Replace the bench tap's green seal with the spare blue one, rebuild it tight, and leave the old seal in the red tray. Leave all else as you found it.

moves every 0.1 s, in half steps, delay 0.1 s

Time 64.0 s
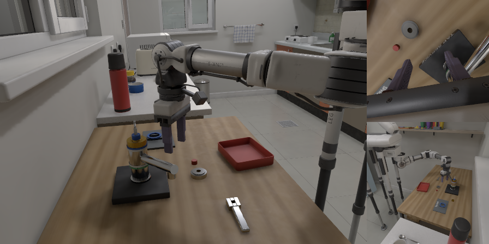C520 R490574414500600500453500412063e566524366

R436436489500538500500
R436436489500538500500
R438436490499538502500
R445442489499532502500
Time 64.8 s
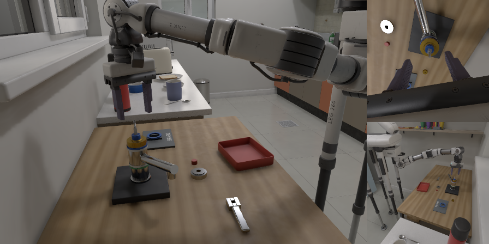C520 R468550410500600500419500442063e552516386

R501502498499500502500
hold
hold
R498516499
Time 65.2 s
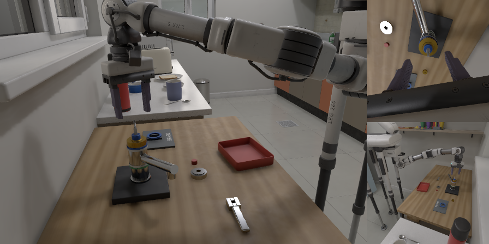C520 R468550410500600500418500443063e551516386

R498534499
R500556500500502500500
R500568500
R500566500
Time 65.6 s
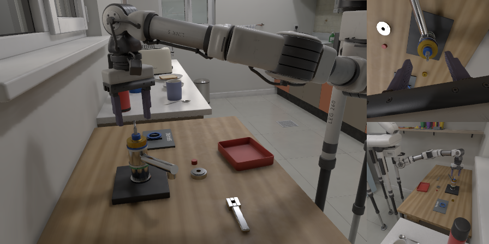C520 R467556410500600500418500443063e551519384

R500554500
R500538500
R500524500
hold
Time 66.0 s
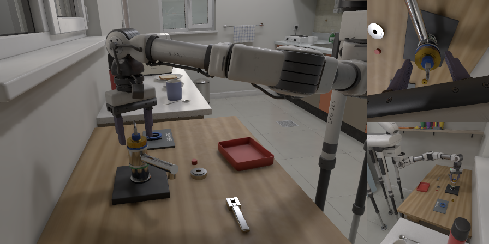C520 R467568410500600500418500443063e552524382

hold
hold
R500500500502500501473
hold
hold
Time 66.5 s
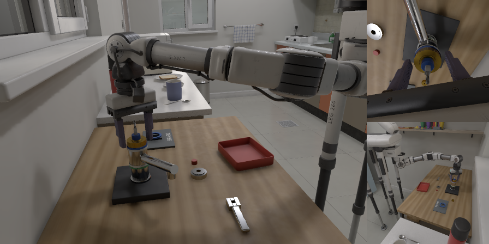C520 R467569410499600500418500443063e552525381

hold
hold
hold
R500500500500492500500
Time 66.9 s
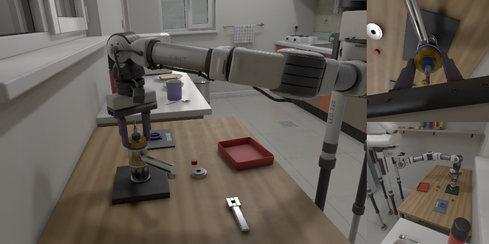C520 R467569410499600501418500443048e552525381

R500500500500454500500
R500500500500410500500
R500500500500386500500
R500500500500380500500
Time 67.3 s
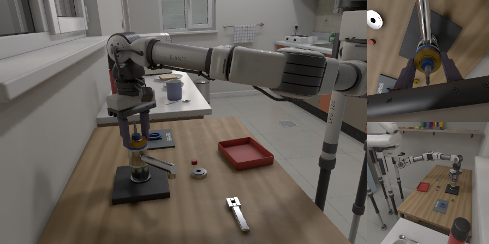C520 R467569410499600500438500422048e552524381

R498500499500382500500e499498502
R498500499500382500500
R498500499500382500500
R498500499500382500500
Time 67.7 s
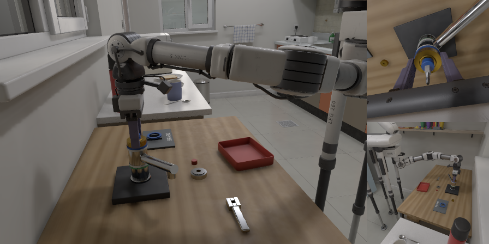C520 R467569410499600500516500401048e552524381

R498500499500382500500
R498500499500382500500
R498500499500382500500
R498500499500382500500
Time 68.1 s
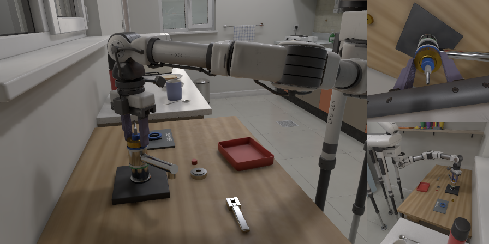C520 R467569410499600500584501445048e553522382

R498500499500382500500
R500500500500382500500
R500500500500382500500
R501500498500388500500
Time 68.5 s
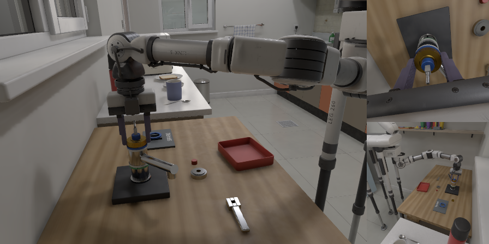C520 R467569410499600500597501525048e553519382

R501500498500428500500
R501500498500470500500
hold
hold
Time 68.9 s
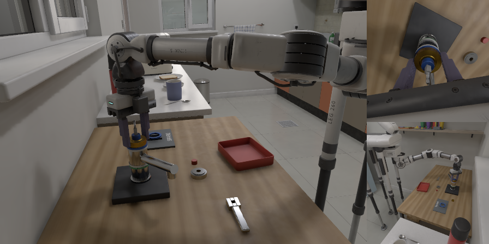C520 R467569410499600500571501571048e553517383

R500500500500502500510
hold
hold
hold
hold
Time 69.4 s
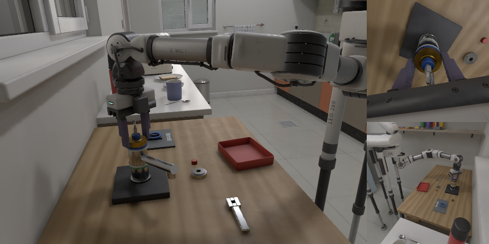C520 R467569410499600500571501571058e553517383

R500500500
R500500500500508500500
R500500500500544500500
R500500500500586500500
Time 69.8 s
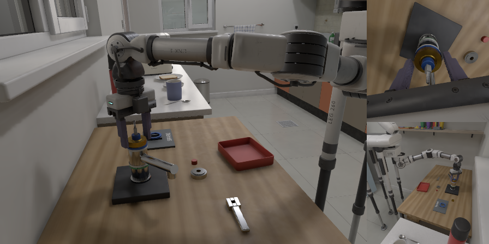C520 R467569410499600500574501567058e553518383

R500500500500610500500
R500500500500616500500
R500500500500616500500
R500500500500616500500
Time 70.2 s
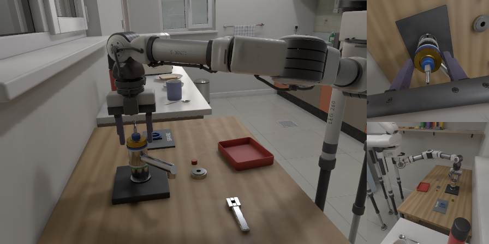C520 R467569410499600500599501487058e553520382

R500500500500616500500
R500500500500616500500
R500500500500614500500
R500500500500614500500
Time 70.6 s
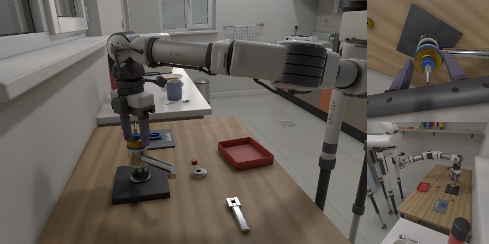C520 R467569410499600500567500425058e553521382

R500500500500616500500
R500500500500616500500
R500502500500616500500
R500500500500616500500
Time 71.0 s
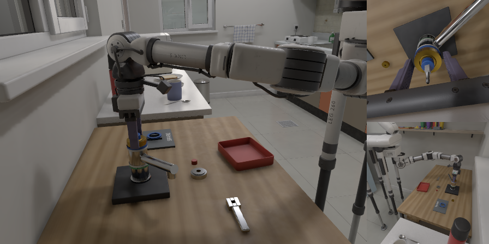C520 R467569410499600500492500400058e552523381

R500500500500616500500
R500500500500616500500
R500500500500616500500
R500500500500616500500
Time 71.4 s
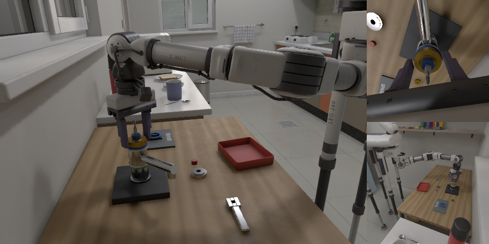C520 R467569410499600500421500438058e552525381

R500500500500614500500
R500500500500614500500
R500500500500616500500
R500500500500616500500
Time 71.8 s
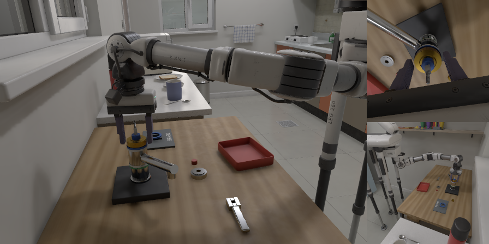C520 R467569410499600500401499514058e552526381

R500500500500616500500e498514499
R500500500500616500500
R500500500500616500500
R500500500498616499500
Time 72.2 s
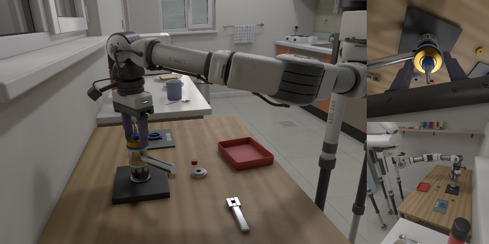C520 R467569410499600500443499582058e552528381

R500500500500616500500
R500500500500608500500
R500500500500570500500
hold
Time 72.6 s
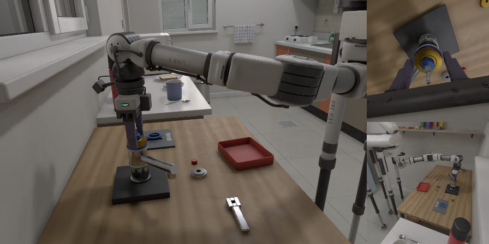C520 R467569410500600500516500599058e551528381

hold
R500500500500500500500
hold
hold
R500500500500500500478
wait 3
